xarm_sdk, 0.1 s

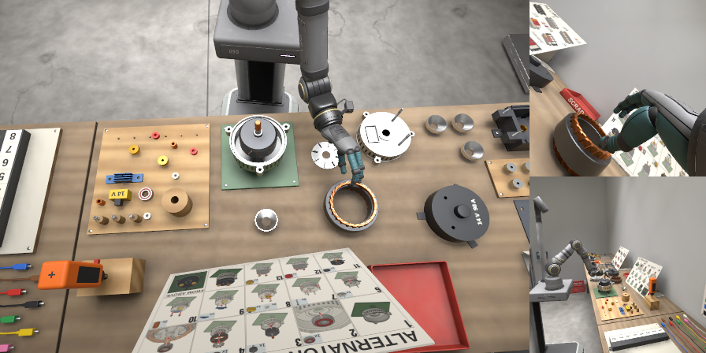R 544 273 86, 66 28 -70, 64 28 72, 46, tips 13 11 105, 18 69 105, 4 71 105. Base. Camera 784 94 674, -35 -2 -94, -9 100 1
arm.set_servo_cartesian([543.5, 272.8, 86.0, 134.3, 0.1, 113.3])
arm.set_gripper_position(488)
arm.move_thumb(12.7, 11.1, 104.7)
arm.move_index(17.7, 68.9, 105.3)
arm.move_middle(3.8, 71.0, 105.1)
base.move(0.0, 0.0, 0.0)

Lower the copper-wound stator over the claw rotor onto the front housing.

arm.set_servo_cartesian([543.3, 272.8, 58.5, 134.1, -0.3, 113.4])
arm.set_gripper_position(522)
arm.move_thumb(12.8, 7.6, 104.5)
arm.move_index(17.9, 70.6, 105.0)
arm.move_middle(3.7, 70.2, 104.9)
base.move(-0.1, 0.0, 0.0)
